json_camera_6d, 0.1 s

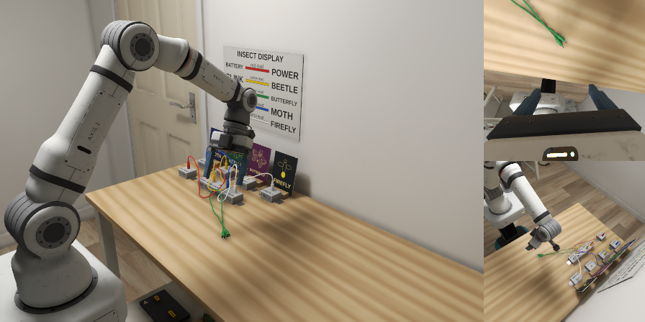R -52 44 1080, -23 97 -8, 88 18 -44, 95. Base. Camera 1465, -1 -93 -37
{"arm": {"position": [-0.052, 0.044, 1.080], "rotation": [0.417, 0.174, 0.892, 0.878, 0.176, -0.445], "gripper": 0.095}, "base": [0.000, 0.000, 0.000]}

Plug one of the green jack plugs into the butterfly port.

{"arm": {"position": [-0.051, 0.048, 1.085], "rotation": [0.408, 0.182, 0.895, 0.882, 0.174, -0.437], "gripper": 0.055}, "base": [0.000, 0.000, 0.000]}
